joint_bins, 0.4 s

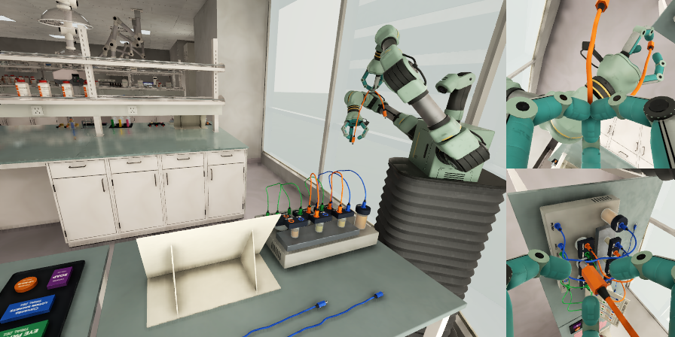R joints 123 49 -102 119 -68 74 129, 384 -100 398, -7 54 -84, -5 83 55, 40, tips 0 -28 132, 24 14 133, -24 14 133. L joints 133 1 -66 70 -93 119 143, 338 -134 643, 3 -42 -91, -7 91 -42, 1, tips 0 8 133, 7 -5 133, -8 -4 133. Torso joints 417. Base. Camera 570 1233 658, 23 -92 -33, -97 -26 4

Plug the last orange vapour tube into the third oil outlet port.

128 128 128 129 128 127 129 46 128 134 128 123 125 128 134 125 128 128 128 128 128 128 128 128 21 128 128 128 128 128 128 128 128 128 128 128 128 128
